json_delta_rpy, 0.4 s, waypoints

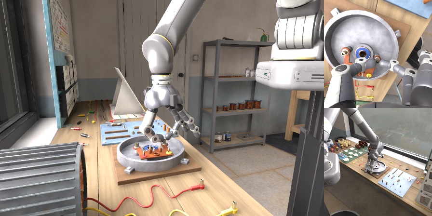R 468 213 50, -4 -4 -100, -70 -71 5, 8, tips 0 -17 158, 30 111 167, 0 14 160, -30 111 168. Base. Camera 339 792 286, 23 -95 -22, -97 -23 0

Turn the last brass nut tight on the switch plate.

{"arm": {"position": {"x": 0.7, "y": -0.1, "z": 0.5}, "rotation": {"roll": -0.1, "pitch": 0.0, "yaw": 49.5}, "grip": 0.06, "thumb": {"thumb_x": 0.0, "thumb_y": -0.2, "thumb_z": 0.0}, "index": {"index_x": 0.0, "index_y": 12.1, "index_z": -9.0}, "middle": {"middle_x": 0.0, "middle_y": 0.6, "middle_z": 0.0}, "ring": {"ring_x": 0.0, "ring_y": 12.6, "ring_z": -10.0}}, "base": {"forward": 0.1, "left": 0.0, "turn_left": 0.0}}
